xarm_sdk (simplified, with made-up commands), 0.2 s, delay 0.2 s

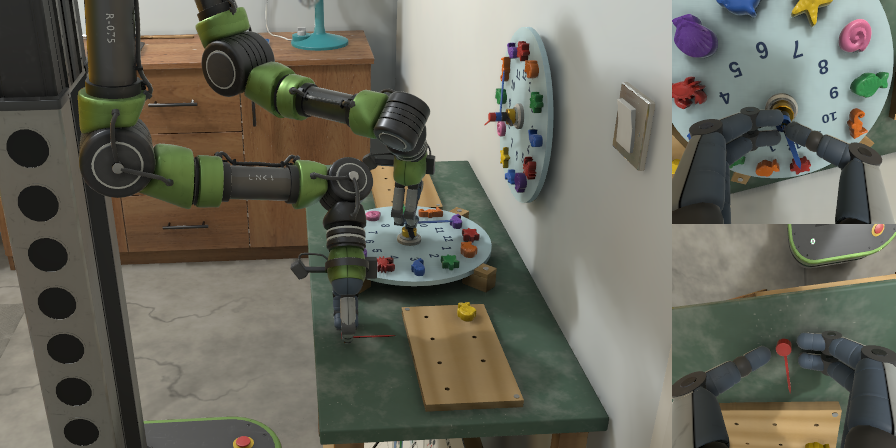R 360 -254 5, -1 -7 -100, 4 100 -7, 26, tips 0 -22 129, 12 21 130, -12 21 130. L 495 0 77, 2 7 -100, 38 92 7, 2, tips 0 10 128, 12 -9 131, -12 -10 130. Base. Camera 277 -1315 728, 6 89 -44, 100 -7 -1
right.set_servo_cartesian([359.8, -253.6, 4.6, -175.9, -0.1, 177.6])
right.set_gripper_position(173)
right.move_thumb(0.0, -21.7, 129.3)
right.move_index(11.5, 20.8, 130.4)
right.move_middle(-11.5, 21.1, 130.5)
left.set_servo_cartesian([495.3, -0.4, 76.8, 175.9, -0.3, 157.9])
left.set_gripper_position(16)
left.move_thumb(0.0, 9.9, 127.9)
left.move_index(11.5, -9.5, 130.7)
left.move_middle(-11.5, -9.8, 130.1)
base.move(0.0, 0.0, 0.0)

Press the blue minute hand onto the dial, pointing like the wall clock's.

right.set_servo_cartesian([359.7, -253.5, 4.5, -175.8, -0.1, 177.6])
right.set_gripper_position(85)
right.move_thumb(0.0, -14.5, 129.4)
right.move_index(11.5, 13.8, 130.5)
right.move_middle(-11.5, 14.1, 130.5)
left.set_servo_cartesian([495.2, -0.1, 76.2, 175.9, -0.2, 157.9])
left.set_gripper_position(42)
left.move_thumb(0.0, 12.5, 127.9)
left.move_index(11.5, -11.5, 130.8)
left.move_middle(-11.5, -12.2, 130.2)
base.move(0.0, -0.1, 0.0)
